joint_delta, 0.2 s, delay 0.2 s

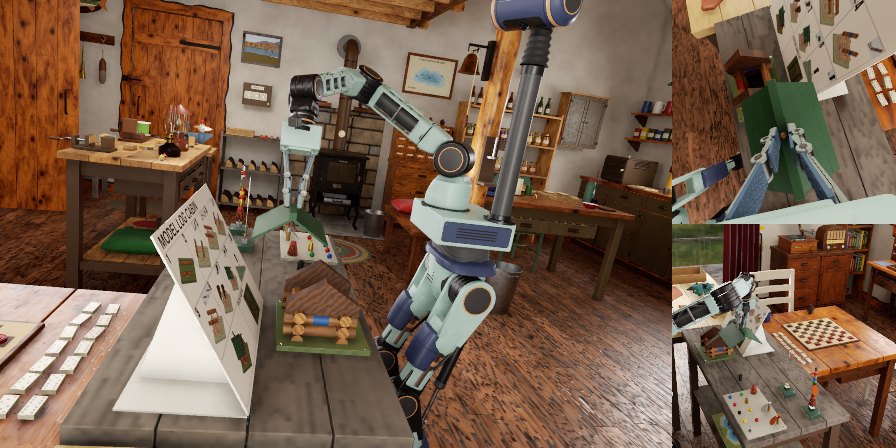R joints 34 59 84 100 -50 61 -31, 504 246 236, 2 35 -94, 100 -1 1, 15. Torso joints 410. Base. Camera 562 1354 457, -15 -96 -23, -98 12 14

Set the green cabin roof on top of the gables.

R333511463365497532530485 T501 B500500500
